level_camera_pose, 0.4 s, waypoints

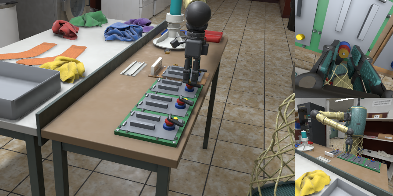R 184 449 1161, 0 100 0, 25 0 97, 29. Camera 515, 2 42 91, 100 -5 0
R546612540500600500525500597029

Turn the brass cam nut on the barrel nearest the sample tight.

R546612540501600500444500583029
